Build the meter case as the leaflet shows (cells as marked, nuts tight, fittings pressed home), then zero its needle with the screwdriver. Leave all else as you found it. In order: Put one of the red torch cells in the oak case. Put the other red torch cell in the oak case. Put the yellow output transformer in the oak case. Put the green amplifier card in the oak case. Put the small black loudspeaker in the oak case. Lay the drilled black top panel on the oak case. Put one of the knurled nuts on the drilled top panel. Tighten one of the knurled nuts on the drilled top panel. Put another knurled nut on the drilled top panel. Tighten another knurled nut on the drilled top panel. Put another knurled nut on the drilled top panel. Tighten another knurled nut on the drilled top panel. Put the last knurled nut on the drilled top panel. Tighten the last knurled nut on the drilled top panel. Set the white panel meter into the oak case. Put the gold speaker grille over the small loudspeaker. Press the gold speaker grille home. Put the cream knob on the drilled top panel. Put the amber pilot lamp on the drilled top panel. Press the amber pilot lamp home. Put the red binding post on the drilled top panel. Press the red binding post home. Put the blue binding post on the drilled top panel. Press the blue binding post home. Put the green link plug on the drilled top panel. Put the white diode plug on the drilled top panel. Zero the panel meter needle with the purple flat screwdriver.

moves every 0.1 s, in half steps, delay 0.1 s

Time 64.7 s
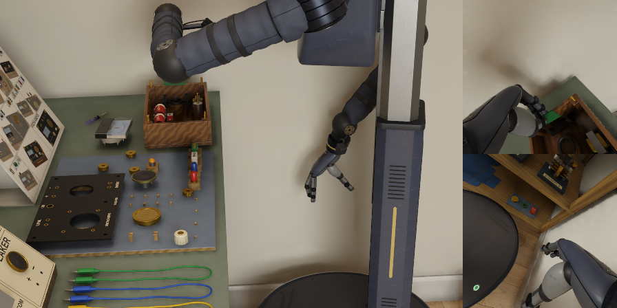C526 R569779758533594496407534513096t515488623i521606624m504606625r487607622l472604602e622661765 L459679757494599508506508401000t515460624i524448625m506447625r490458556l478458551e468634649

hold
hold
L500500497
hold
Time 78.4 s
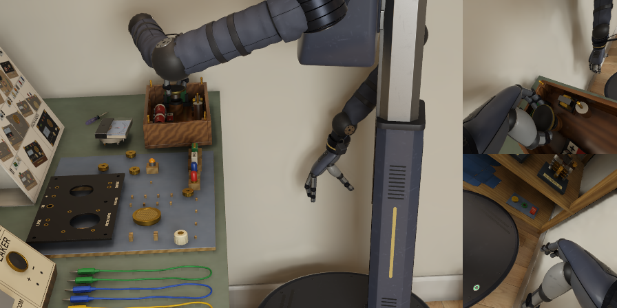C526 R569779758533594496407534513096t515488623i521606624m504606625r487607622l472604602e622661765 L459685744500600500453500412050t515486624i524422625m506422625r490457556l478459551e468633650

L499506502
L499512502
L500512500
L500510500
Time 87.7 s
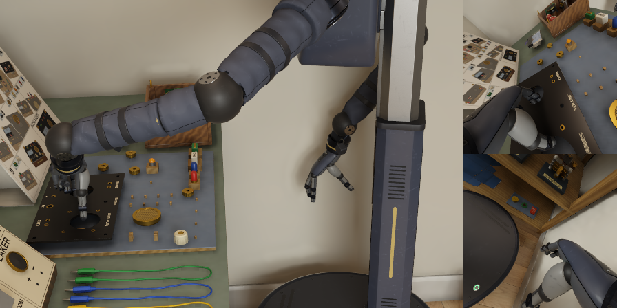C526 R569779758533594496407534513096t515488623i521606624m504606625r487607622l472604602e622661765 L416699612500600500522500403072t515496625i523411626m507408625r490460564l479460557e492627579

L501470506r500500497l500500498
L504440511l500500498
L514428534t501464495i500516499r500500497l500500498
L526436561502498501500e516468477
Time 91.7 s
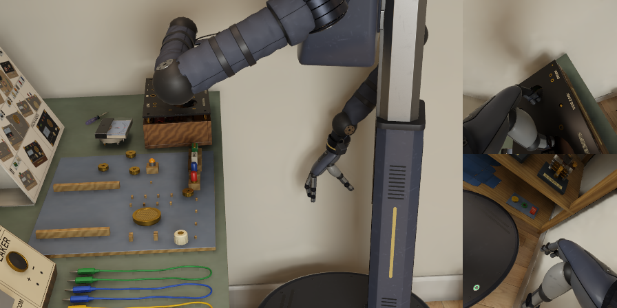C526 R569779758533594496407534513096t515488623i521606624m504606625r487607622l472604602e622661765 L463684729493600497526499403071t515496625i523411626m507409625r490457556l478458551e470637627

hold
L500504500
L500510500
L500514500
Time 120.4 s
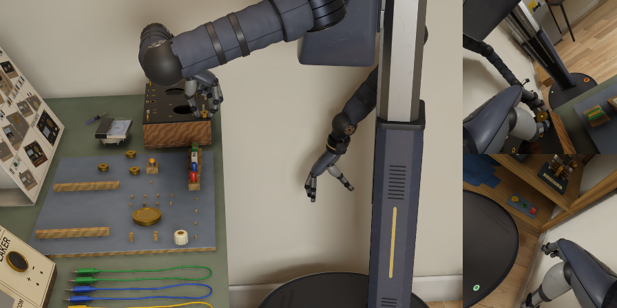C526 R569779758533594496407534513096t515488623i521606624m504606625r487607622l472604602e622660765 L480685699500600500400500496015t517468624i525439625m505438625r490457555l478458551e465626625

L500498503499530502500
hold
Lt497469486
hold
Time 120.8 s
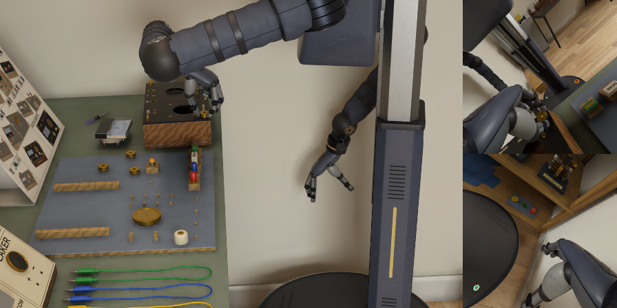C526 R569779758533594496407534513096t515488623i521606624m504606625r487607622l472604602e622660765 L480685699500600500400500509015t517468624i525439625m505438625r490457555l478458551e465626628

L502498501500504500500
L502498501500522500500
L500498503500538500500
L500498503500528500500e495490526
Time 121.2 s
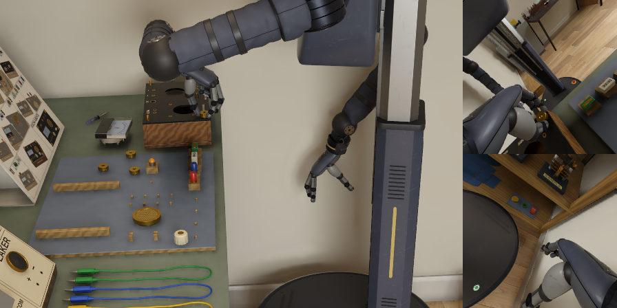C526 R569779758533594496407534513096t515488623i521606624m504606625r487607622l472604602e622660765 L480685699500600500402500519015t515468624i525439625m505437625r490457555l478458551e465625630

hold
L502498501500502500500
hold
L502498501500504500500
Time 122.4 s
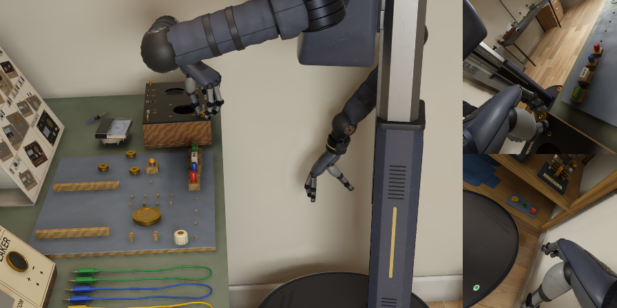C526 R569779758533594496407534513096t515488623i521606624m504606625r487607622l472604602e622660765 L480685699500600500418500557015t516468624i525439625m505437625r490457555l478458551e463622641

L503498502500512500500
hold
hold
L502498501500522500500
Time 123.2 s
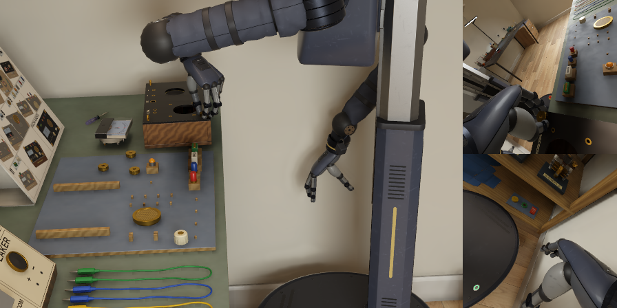C526 R569779758533594496407534513096t515488623i521606624m504606625r487607622l472604602e622660765 L480685699500600500434500575015t516467624i525439625m505437625r490457555l478458551e463621645

hold
L502498501500522500500e494466521
L502498501500540500500
L503498500500532500500i496515494
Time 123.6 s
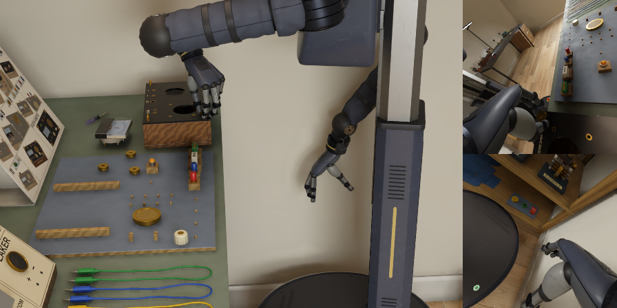C526 R569779758533594496407534513096t515488623i521606624m504606625r487607622l472604602e622661765 L480685699500600500445500584014t517467624i525438625m505438625r490457555l478458551e462616648

hold
hold
L502498501500522500500e501488516
L502498501500540500500t495469486
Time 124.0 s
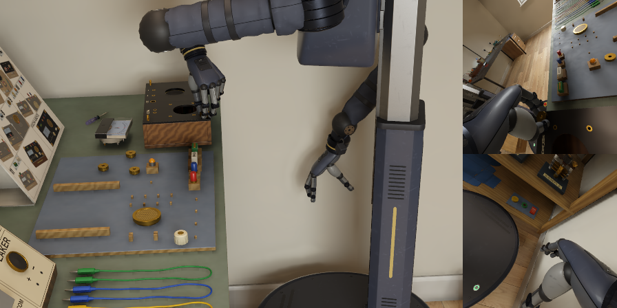C526 R569779758533594496407534513096t515488623i521606624m504606625r487607622l472604602e622660765 L480685699500600500455500589015t518468624i523438625m505438625r490457555l478458551e463615650

L502498501499530502500
hold
hold
Lt497477491i499513496m500511495
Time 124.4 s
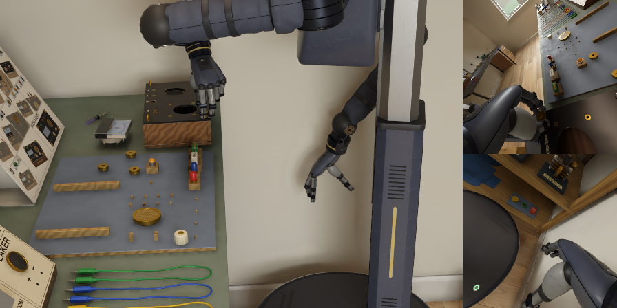C526 R569779758533594496407534513096t515488623i521606624m504606625r487607622l472604602e622660765 L480685699500600500467500594015t518467624i523437625m505438625r490457555l478458551e463614652

L503498500500502500500t498492498i500504499m501504499
Lt500501500i500499500m500499500
Lt499502500i499498500m500498500
L500500500t498503500i499497500m500496500
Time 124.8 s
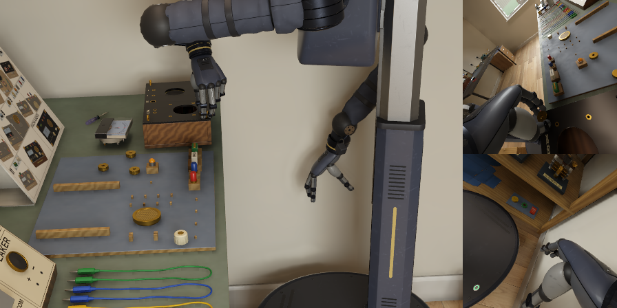C526 R569779758533594496407534513096t515488623i521606624m504606625r487607622l472604602e622660765 L480684699500600500467500594018t520469625i523436625m505437626r490457555l478458551e463614652

Lt498504500i500496500m500496500
Lt497507500i500494500m501494500r500502504l500501504
Lt497506500i501496500r500501503l500501503
Lt497503500i501499500r500502507l501502506
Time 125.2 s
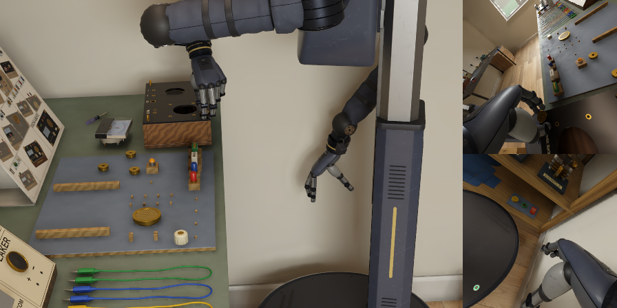C526 R569779758533594496407534513096t515488623i521606624m504606625r487607622l472604602e622660765 L480684699500600500468500595030t517476624i523430625m506431625r490458558l478459553e463614652

Lr500501504l501501502
L500500500500494500500l500500502
L500500500500460500500r500500502l500500502
L498500499500424500500r500500502
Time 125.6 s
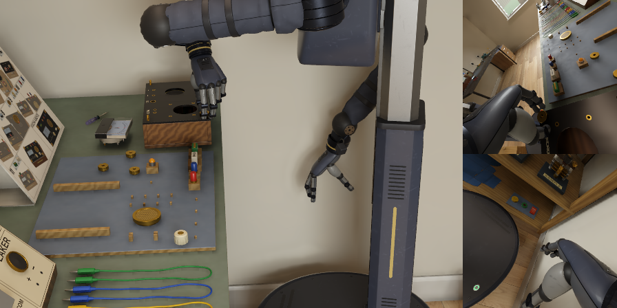C526 R569779758533594496407534513096t515488623i521606624m504606625r487607622l472604602e622660765 L481684699500600500463500593031t515477624i524431625m506430625r490459562l478460556e463614652

L498500496500406500500r500500502e496514446
L497500498502402501500r500500502l500500502
L498500499503402500500r500500502
L501500498501404498500l501500501e505514422
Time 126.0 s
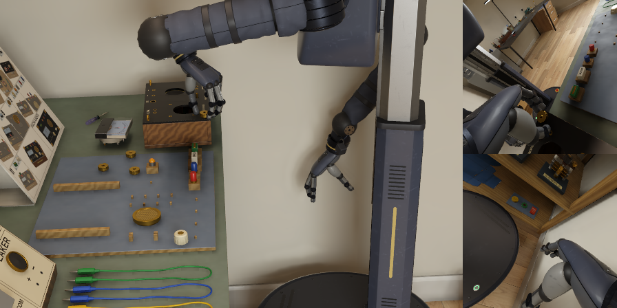C526 R569779758533594496407534513096t515488623i521606624m504606625r487607622l472604602e622661765 L480685699499600500412500548031t515476624i524431625m506430625r490459565l478460558e462618641

L501500498500404500500
L501500498500410500500i500499500l501501501
L501498498501444498500e509502446
L500498500503480500500
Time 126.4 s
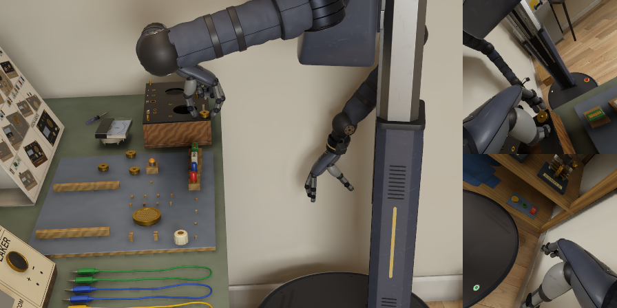C526 R569779758533594496407534513096t515488623i521606624m504606625r487607622l472604602e622661765 L480684699500600499402500480031t515476624i524430625m506430625r490460566l479461560e464620622

hold
hold
Lt500495500i500504500m501504500
Lt500488500i500512500m501512500
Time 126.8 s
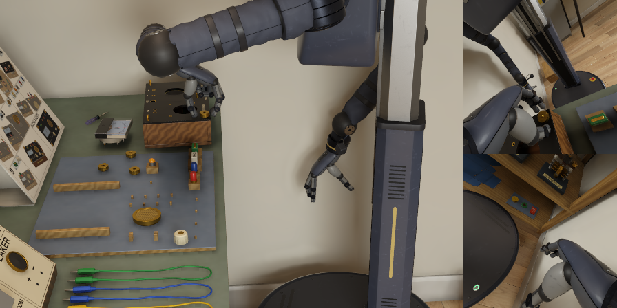C526 R569779758533594496407534513096t515488623i521606624m504606625r487607622l472604602e622661765 L480684699500600500402500479031t515476624i524430625m506430625r490460566l479461560e464620622

Lt500488500i500512500m500512500
Lt500498500i500502500m500501500
Lt501492497i499502498m499502497r500500499l500499498
L498502499t502484494i498505497m500505496r500500497l500500497
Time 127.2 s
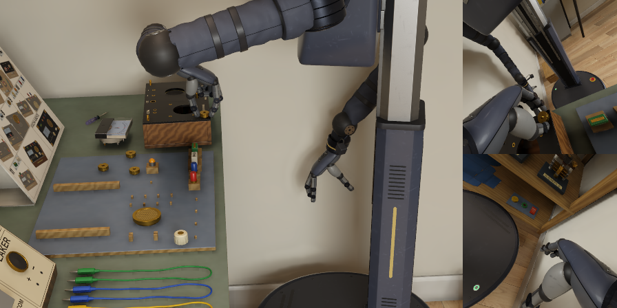C526 R569779758533594496407533513096t515488623i521606624m504606625r487607622l472604602e622660765 L480684699500600500402500479019t515471625i525436626m506437626r490460566l479461560e464620622

Lt502480493i498509497m499508496l501500497
Lt502482494i498509497r500500497l501500497
Lt502482494i498511497m500509497r500500497
Ll501500498
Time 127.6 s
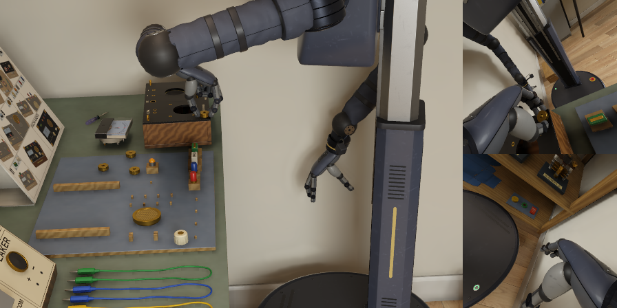C526 R569779758533594496407534513096t515488623i521606624m504606625r487607622l472604602e622661765 L480684699500600500402500479016t515468624i524436625m506437625r490460563l479461556e464620622

Lr500500497l500500498
L500500500500504500500t503478492i498512496m499510496l500500498
L501500498500522500500t504470487i498516494m499514494r500499497l500500498
L501500498500536500500t504469486i498517494l500499498
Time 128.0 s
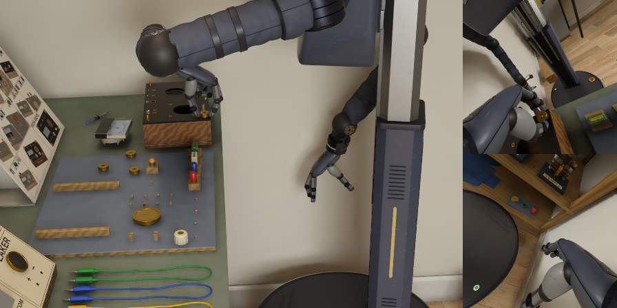C526 R569779758533594496407534513096t515488623i521606624m504606625r487607622l472604602e622661765 L480684699500600500401500486015t515468624i524437625m506438625r490460559l479461554e464620623

L500500500500528500500t504468486m500514494r500499498
Lt502469486i497516494r500499498
hold
Lr499499499l500499499
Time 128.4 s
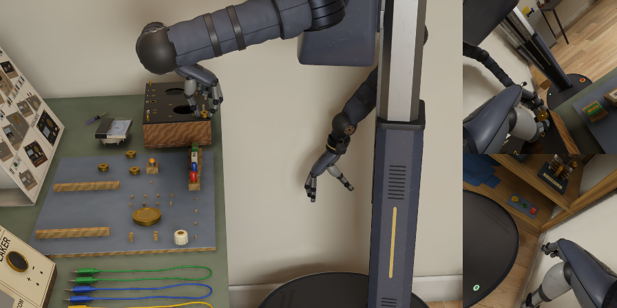C526 R569779758533594496407534513096t515488623i521606624m504606625r487607622l472604602e622661765 L480684699500600501400500498014t517467624i525437625m506439625r490458557l479460552e464620626

L502500497500504500500
L502500497500522500500
L501500498497538500500e493490538
L501500498497530500500t499469486r500499499
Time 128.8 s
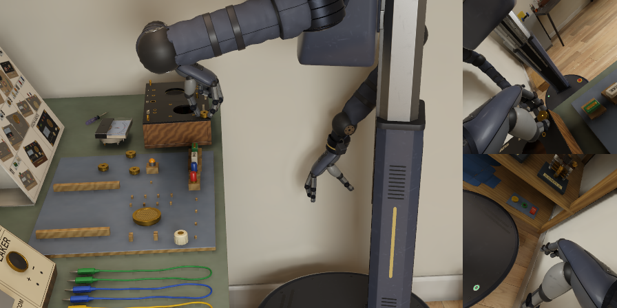C526 R569779758533594496407534513096t515488623i521606624m504606625r487607622l472604602e622661765 L480685699500600500401500512014t519467624i524437625m506440624r490458556l478459551e463620630

hold
Lt495469486i497517494m500511495
hold
L501500496500504500500
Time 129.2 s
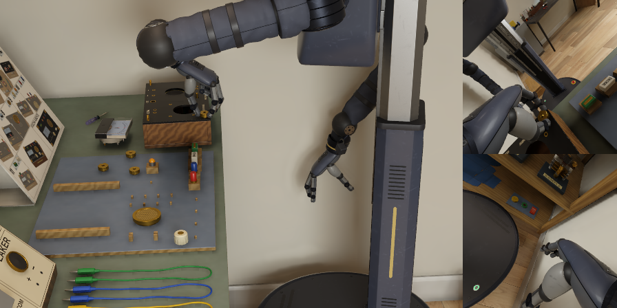C526 R569779758533594496407534513096t515488623i521606624m504606625r487607622l472604602e622661765 L480685699500600500401500517013t520467624i525437625m505440624r490457556l478459551e463619632

L501500496500518500500
L501500496500530500500t494469486l500499500
L501500496500524500500
hold
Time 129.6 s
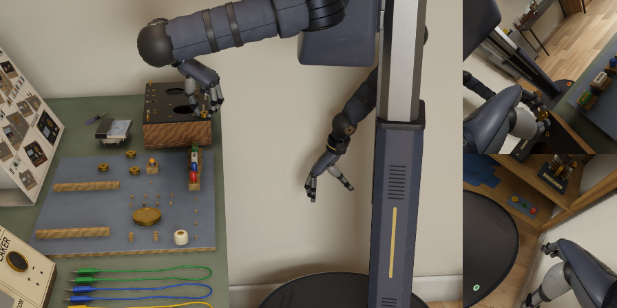C526 R569779758533594496407534513096t515488623i521606624m504606625r487607622l472604602e622661765 L480684699500600500405500531013t520467624i525437625m505440624r490457556l478458551e463619635

Lt492469486
hold
Lt497477491i497513496m500508496
Lt497492498i499504499m500503499
Lt500501500i500499500m500499500
Lt500502500i501498500m500498500
Lt499503500i500497500m500496500
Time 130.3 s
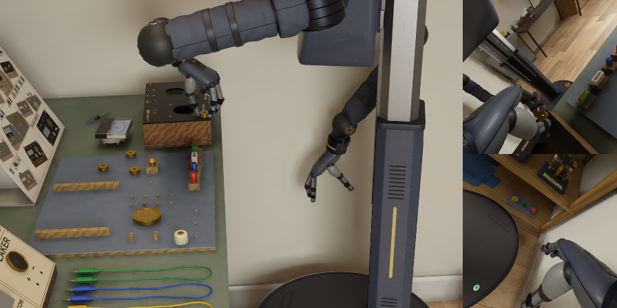C526 R569779758533594496407534513096t515488623i521606624m504606625r487607622l472604602e622661765 L480684699500600500405500532015t521468624i524436625m505440624r490457556l478458551e463619635

Lt499503500i500496500m500495500
Lt496507500i499495500m501492500r500502504l501502503
Lt496506500m502493501r500501504l500501503
Lt496504500m501495501r500502507l500501504
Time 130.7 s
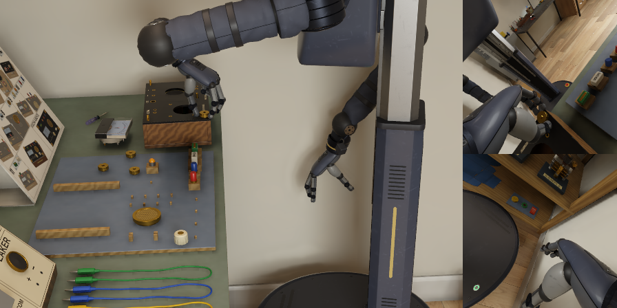C526 R569779758533594496407534513096t515488623i521606624m504606625r487607622l472604602e622661765 L480685699500600500405500532024t520473624i525432625m505435624r490458556l478458551e463619635

L500498500t497501500l500501502
Lr500500504l501502504
Lr500500502
L500498500m501500500r500500502l501501504
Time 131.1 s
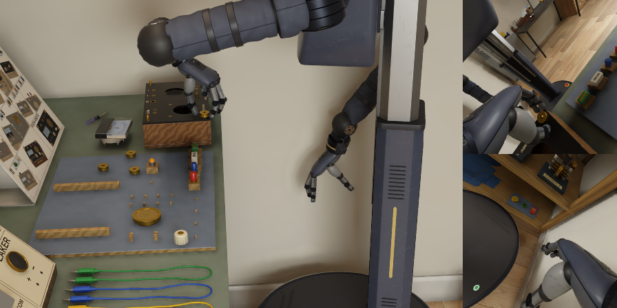C526 R569779758533594496407534513096t515488623i521606624m504606625r487607622l472604602e622661765 L480684699500600500405500532032t516476624i524430625m506430625r490459563l478460556e463619635

L500482500r500500502l500500502
L500466500r500500502
L500474500
L500490500
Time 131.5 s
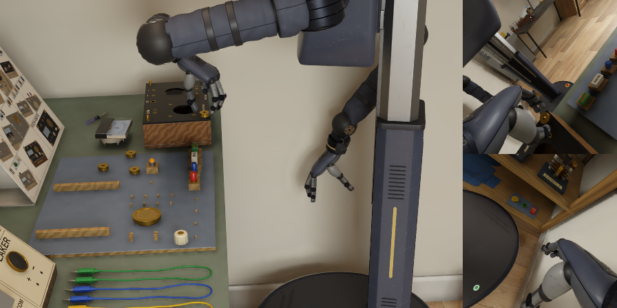C526 R569779758533594496407534513096t515488623i521606624m504606625r487607622l472604602e622661765 L480681699500600500405500532032t515476624i524430625m507430625r490459566l478461559e462617634

hold
Ll501500500
L498498499500498500500
L495488494500490500500
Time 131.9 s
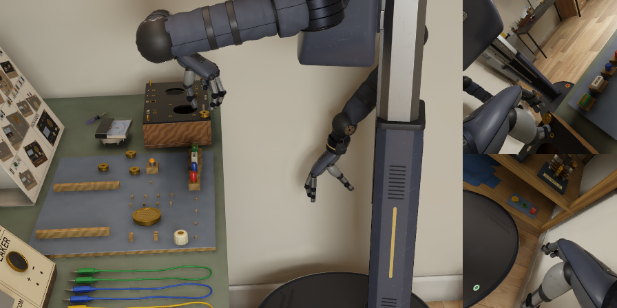C526 R569779758533594496407534513096t515488623i521606624m504606625r487607622l472604602e622661765 L480679699500600500405500532032t515476624i524430625m507430625r490459566l479461559e462617634

L488480486500480500500
L480486480500470500500e502488458
L475498473500464500500e504490452
L474504472500462500500
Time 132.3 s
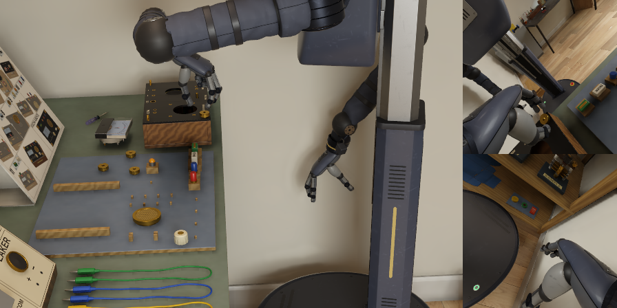C526 R569779758533594496407534513096t515488623i521606624m504606625r487607622l472604602e622660765 L477677696500600500401500515032t515476624i524430625m507430625r490459566l479461559e462615629

L475506473500462500500
L477506474500462500500
L475506473500462500500
L475506473500462500500
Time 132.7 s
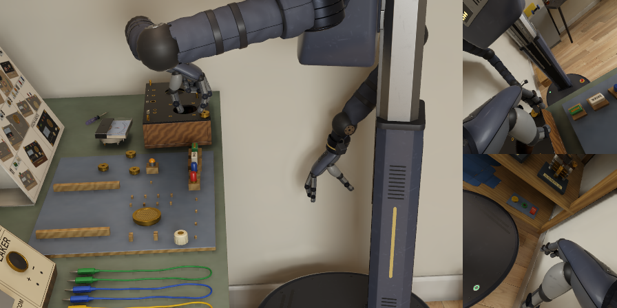C526 R569779758533594496407534513096t515488623i521606624m504606625r487607622l472604602e622661765 L471678689500600500401500483032t515476624i524430625m507430625r490459566l479461559e465616615

L475506473500460500500
L475506473500460500500
L474506472500462500500e518494454
L475506473500462500500e519492456
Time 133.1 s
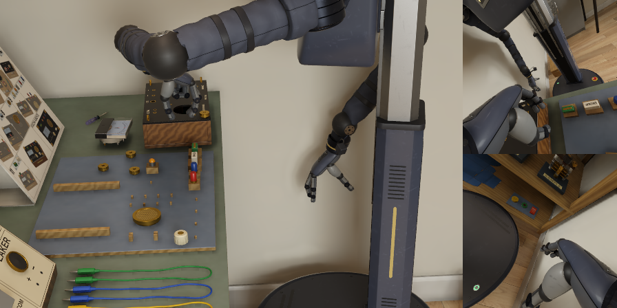C526 R569779758533594496407534513096t515488623i521606624m504606625r487607622l472604602e622661765 L466679684500600500409500458032t515476624i524430625m507430625r490459566l479461559e468616607

L475506473500462500500
L475506473500462500500
L475506473500462500500
L475506473500462500500
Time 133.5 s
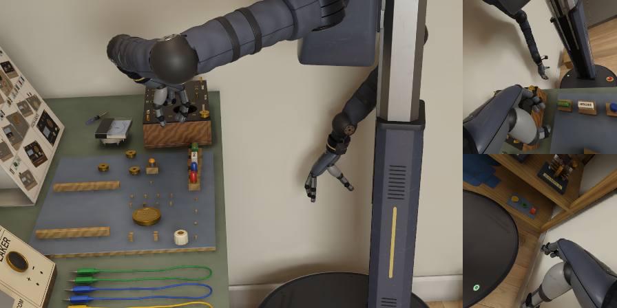C526 R569779758533594496407534513096t515488623i521606624m504606625r487607622l472604602e622660765 L461680678501600500425500434032t515476624i524430625m507430625r490459566l479461559e473615597

L474506475502462501500
L474506475500460503500
L475506473500460500500e523492467
L475506473500462500500e522488469
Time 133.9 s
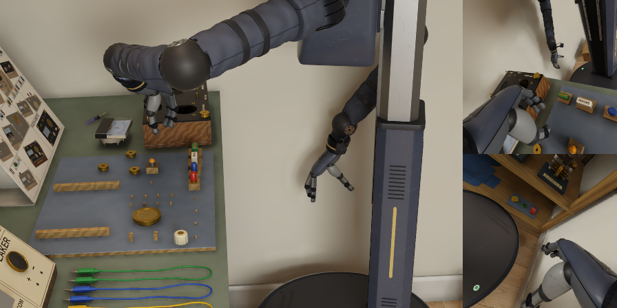C526 R569779758533594496407534513096t515488623i521606624m504606625r487607622l472604602e622660765 L455682672500600500450500413032t515476624i524430625m507430625r490459566l479461559e479615588

L475506473500462500500
L477506474500462500500
L475506473500462500500
L475506473500462500500
